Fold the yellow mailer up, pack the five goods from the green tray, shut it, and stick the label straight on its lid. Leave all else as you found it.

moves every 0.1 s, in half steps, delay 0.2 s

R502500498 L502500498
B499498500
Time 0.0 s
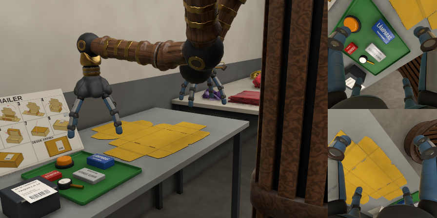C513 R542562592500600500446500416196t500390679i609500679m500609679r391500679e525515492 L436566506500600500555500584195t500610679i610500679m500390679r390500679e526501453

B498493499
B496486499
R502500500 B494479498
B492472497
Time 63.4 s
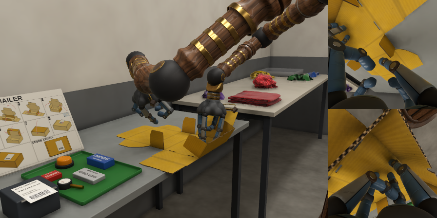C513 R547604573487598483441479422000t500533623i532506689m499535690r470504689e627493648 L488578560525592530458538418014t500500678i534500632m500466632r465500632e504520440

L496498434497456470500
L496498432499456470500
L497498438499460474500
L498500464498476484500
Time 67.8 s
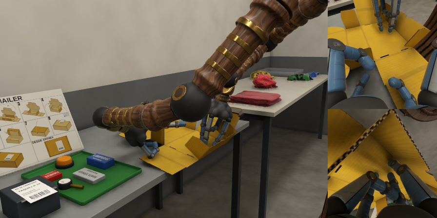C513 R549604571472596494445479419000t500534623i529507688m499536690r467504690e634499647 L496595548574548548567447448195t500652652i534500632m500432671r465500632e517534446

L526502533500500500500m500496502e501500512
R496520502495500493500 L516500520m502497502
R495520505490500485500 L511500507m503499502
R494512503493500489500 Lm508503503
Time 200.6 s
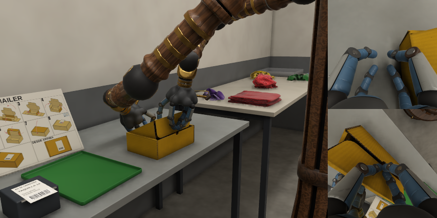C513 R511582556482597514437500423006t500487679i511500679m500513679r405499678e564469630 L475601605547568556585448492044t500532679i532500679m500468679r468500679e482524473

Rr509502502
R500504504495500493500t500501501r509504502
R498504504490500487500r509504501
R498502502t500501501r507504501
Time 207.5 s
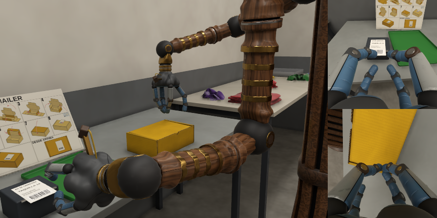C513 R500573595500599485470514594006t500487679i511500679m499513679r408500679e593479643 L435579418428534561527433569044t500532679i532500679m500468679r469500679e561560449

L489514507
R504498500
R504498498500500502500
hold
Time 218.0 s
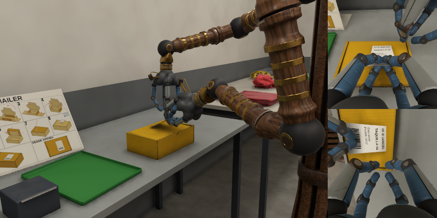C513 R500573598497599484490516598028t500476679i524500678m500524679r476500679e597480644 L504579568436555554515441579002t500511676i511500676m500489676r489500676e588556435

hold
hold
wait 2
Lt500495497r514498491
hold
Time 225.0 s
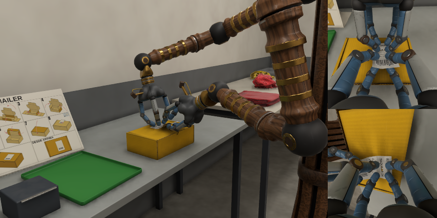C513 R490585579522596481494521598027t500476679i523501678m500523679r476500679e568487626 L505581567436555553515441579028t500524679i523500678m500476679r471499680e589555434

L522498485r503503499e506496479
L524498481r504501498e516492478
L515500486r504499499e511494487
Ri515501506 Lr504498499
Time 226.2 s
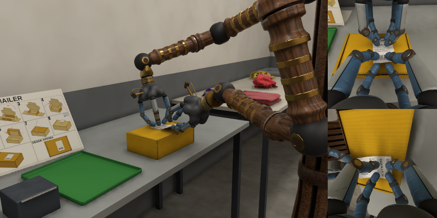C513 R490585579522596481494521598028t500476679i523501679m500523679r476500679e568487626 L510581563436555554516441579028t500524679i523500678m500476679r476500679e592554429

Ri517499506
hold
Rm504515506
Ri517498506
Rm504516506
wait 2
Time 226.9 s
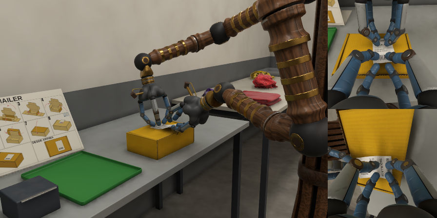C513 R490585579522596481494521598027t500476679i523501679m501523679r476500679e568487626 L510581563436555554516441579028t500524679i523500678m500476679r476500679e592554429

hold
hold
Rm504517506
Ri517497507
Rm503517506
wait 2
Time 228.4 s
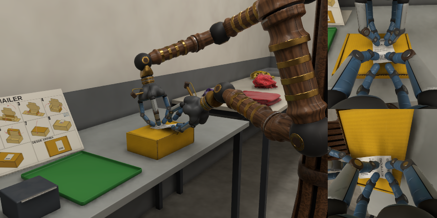C513 R490585579522596481494521598028t500476679i524500679m501523679r476500679e568487626 L510581563436555554516441579028t500524679i523500678m500476679r476500679e592554429

hold
hold
hold
hold
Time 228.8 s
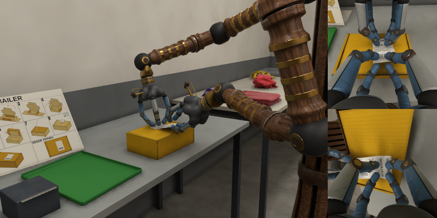C513 R490585579522596481494521598029t500476679i524500679m501525678r476500679e568487626 L510581563436555554516441579028t500524679i523500678m500476679r476500679e592554429

hold
hold
hold
Rm501515507
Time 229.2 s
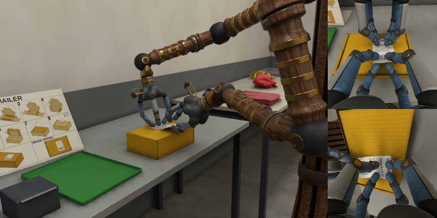C513 R490585579522596481494521598029t500476679i524499679m501525678r476500679e568487626 L510581563436555554516441579028t500524679i523500678m500476679r476500679e592554429

hold
Ri517499507
Ri516500506
hold
Ri515501506m501515506
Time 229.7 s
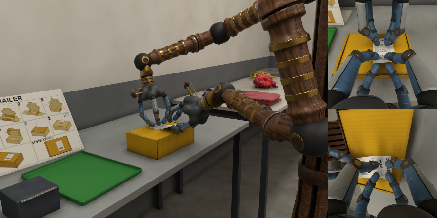C513 R490584579522596481494520598029t500476679i525498679m500524679r476500679e568487626 L510581563436555554516441579028t500524679i523500678m500476679r476500679e592554429

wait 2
Ri515502506
hold
Ri514502506
Ri514502505m501514505
Ri514503505
hold
Ri514503505
Ri513503505
Ri513504505m501513505
hold
Ri513504504
L500500498
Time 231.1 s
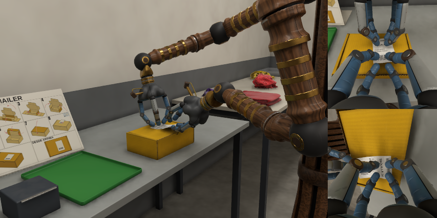C513 R490584579522596481493521598029t500476679i525499680m500525679r476500679e568487626 L510581563436555554516441579028t500524679i523500678m500476679r476500679e592554429

L505496489
Ri512504504m501513505 L510490479
Ri511504505 L491474461498500498500
Rm501512505 L461458444496500496500e521492488
R507502495 L440460433495500495500e521492493
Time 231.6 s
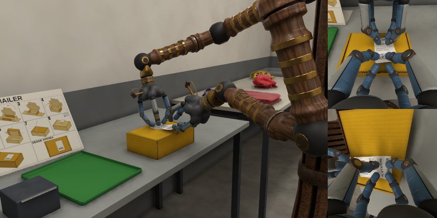C513 R490585579522596481493521598029t500476679i525499679m500524679r476500679e568487626 L511579560436555554515441579028t500524679i523500678m500476679r476500679e594553427

R513486492i511504504 L431470425495500493500e512496497
R535480474i509502503e516488516 L431478423493500493500e498500496
R560482449i502500501m499502501e529492523 L431480423493498495500e490502497
R571494439i492497497m499492497e533504520 L431482423495498495500e484504502
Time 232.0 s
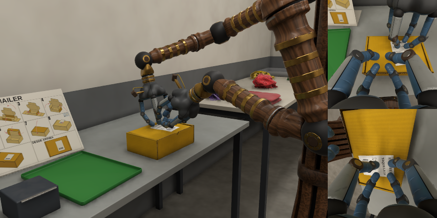C513 R492582578522596481493521598038t500476679i533503683m501534683r476500679e569486627 L497571545439560552513443581028t500524679i523500678m500476679r476500679e598552425

R570506442i490497496m499489496e530514513 L428484422493498493500e479508507
R548516460i492497497m499491496e519516504 L428486422493500493500
R520522484i496499498 L431486425493500493500
R505520495m500498499 L454490451
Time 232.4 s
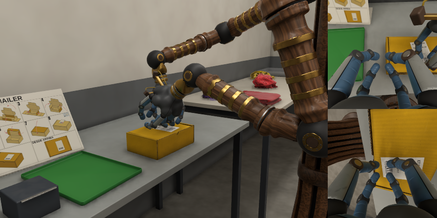C513 R507582565522596481493521598031t500476679i527501680m500527681r476500679e575486632 L481567527442565549510446584028t500524679i523500678m500476679r476500679e595552425

R502514498 L484498480
R502508500
hold
R498502502
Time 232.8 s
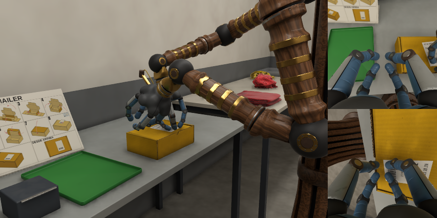C513 R508585564523596481494521598028t500476679i524500678m500523679r476500679e576489631 L473566519444568547509448585028t500524679i523500678m500476679r476500679e591554427

R491500507m501502501
R480498516i501501501
R469500526 L502500500
R465500530e481490492
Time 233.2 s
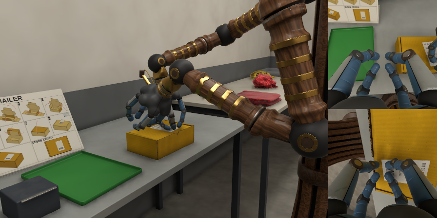C513 R506585566523595481493521598027t500476679i523500678m500523679r476500679e576489631 L473566519444568547509448585028t500524679i523500678m500476679r476500679e591554427

R463500530
R463500530m500502501
R465500530
R476470523m501503501
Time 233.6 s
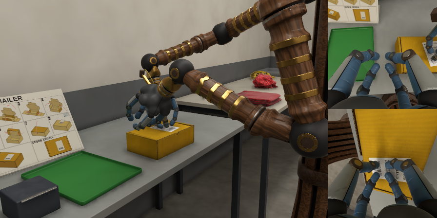C513 R498585572523595481494521597027t500476679i523500679m500523679r476500679e572487629 L473566519444568547509448585028t500524679i523500678m500476679r476500679e591554427

R492434515m501503501e498460516
R517426526m500500499
R543440539
R560456549500500500500m500499500
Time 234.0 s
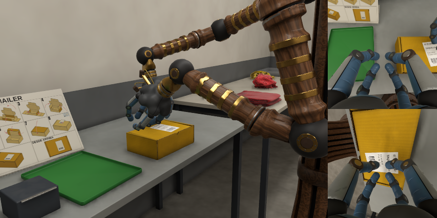C513 R494575578523596481493521598030t500476679i524500679m501525679r476500679e570483630 L473566519444568547509448585028t500524679i523500678m500476679r476500679e591554427

R567466553e568476544
R569472554e567474541
R569474554m500499500e571478536
R569474554e570480532
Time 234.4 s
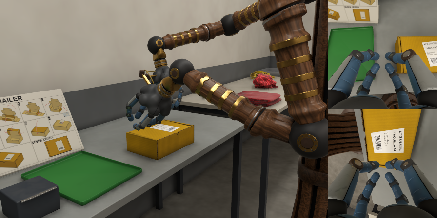C513 R507566589522596481493521598029t500476679i524500679m500524679r476500679e584477640 L473566519444568547509448585028t500524679i523500678m500476679r476500679e591554427

R569476554e574480530
R569474554e573480526
R566474551e571478522
R544484533
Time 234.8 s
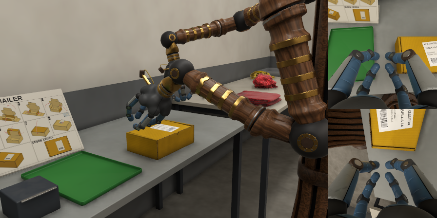C513 R522560602522596481493521598028t500476679i524500679m500524679r476500679e601472648 L473566519444568547509448585028t500524679i523500678m500476679r476500679e591554427

R518494512
hold
hold
hold
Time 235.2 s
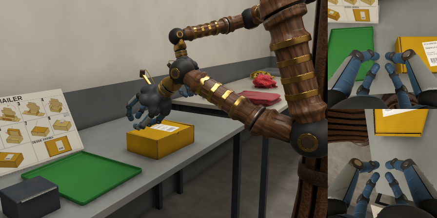C513 R530557608522596481493521598028t500476679i524500679m500524679r476500679e612469651 L473566519444568547509448585028t500524679i523500678m500476679r476500679e591554427

hold
hold
hold
L502500498
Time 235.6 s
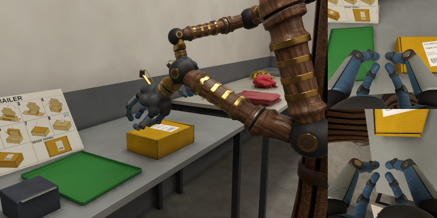C513 R530557608522596481493521598028t500476679i524500679m500524679r476500679e612469651 L473566519444568547509448585028t500524679i523500678m500476679r476500679e591554427

hold
hold
hold
hold
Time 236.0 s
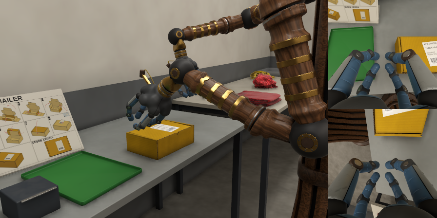C513 R530557608522596481493521598028t500476679i524500679m500524679r476500679e611469651 L473566519444568547509448585028t500524679i523500678m500476679r476500679e591554427

done
